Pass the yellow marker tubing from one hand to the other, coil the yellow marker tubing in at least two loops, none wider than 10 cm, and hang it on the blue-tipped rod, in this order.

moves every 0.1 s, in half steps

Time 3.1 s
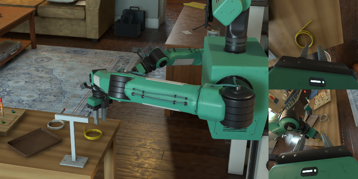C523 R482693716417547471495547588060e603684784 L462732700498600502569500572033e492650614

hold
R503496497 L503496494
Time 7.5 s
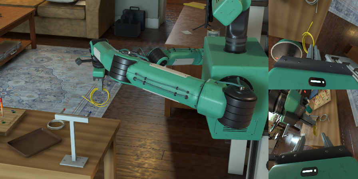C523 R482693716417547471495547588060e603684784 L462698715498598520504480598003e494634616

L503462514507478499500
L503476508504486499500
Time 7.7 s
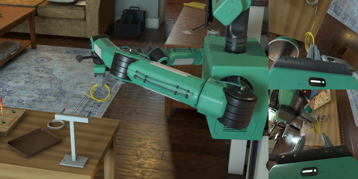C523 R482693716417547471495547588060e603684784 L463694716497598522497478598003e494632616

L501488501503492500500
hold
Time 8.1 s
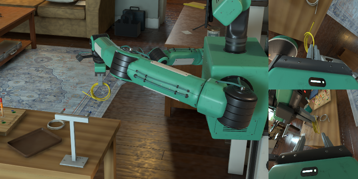C523 R482693716417547471495547588060e603684784 L462693717497597523495477597003e494631616

hold
R503498497501500501500
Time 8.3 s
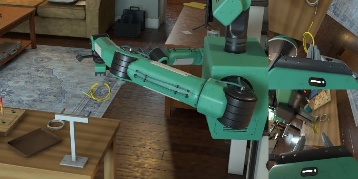C523 R482693716417547471495547588060e603684784 L463693717497597522495477597003e494631616

R500498497506500500500
R497500497511500497500
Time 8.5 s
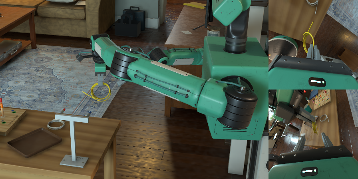C523 R482693716417548472495545589060e603684784 L463693717497597522495477597003e494631616

R492502500520498494500
R489504500527496493500
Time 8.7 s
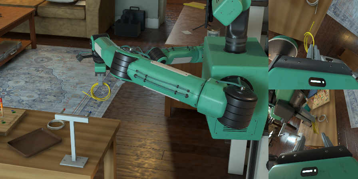C523 R481693716418552475496538593060e599681786 L463693717497597522495477597003e494631616

R486506503531496491500
R483508503531498491500
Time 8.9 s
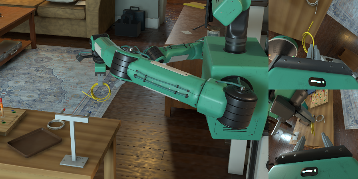C523 R479694717420557480495527596060e594676788 L462693717497597522495477597003e494631616

R477512500525498494500
R472518497518498496500
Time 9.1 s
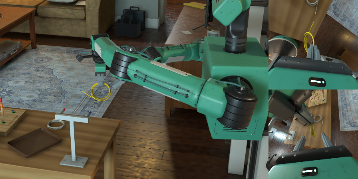C523 R476696717421560485495519598060e588678787 L463693717497597522495477597003e494631616

R467524493
R467524490
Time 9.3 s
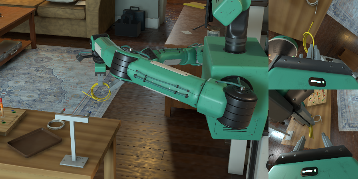C523 R472699716422561486495517598060e584683785 L463693717497597522495477597003e494631616

R475518492
R484510493
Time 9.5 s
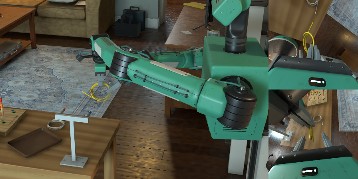C523 R470701716422561486495517598060e581688783 L462693717497597522495477597003e494631616

R493504496
R500500497
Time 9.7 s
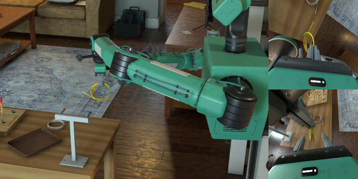C523 R469701716422561486495517598060e580689782 L463693717497597522495477597003e494631616

hold
R501498499500500500460
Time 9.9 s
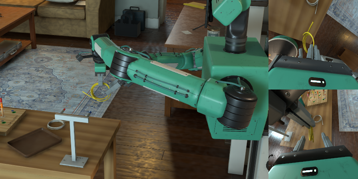C523 R469701716422561486495517598060e580689783 L463693717497597522495477597003e494631616

R501498499500500500460
R501498499500500500460
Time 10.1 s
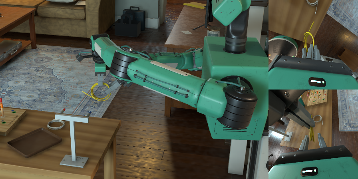C523 R469701716422561486495517598022e580689782 L463693717497597522495477597003e494631616

R503496497500500500467
hold
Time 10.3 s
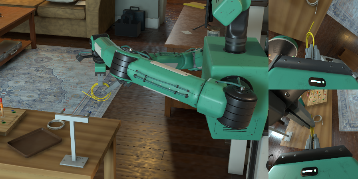C523 R469701716422561486495517598005e580689783 L463693717497597522495477597003e494631616

hold
R501498499
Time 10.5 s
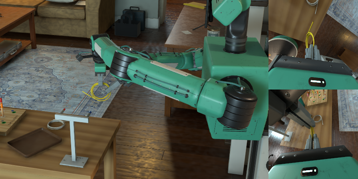C523 R469701716422561486495517598005e580689783 L463693717497597522495477597003e494631616

hold
hold
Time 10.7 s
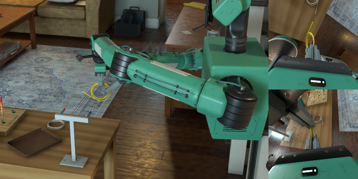C523 R469701716422561486495517598005e580689783 L463693717497597522495477597003e494631616

hold
L503498497500500500521
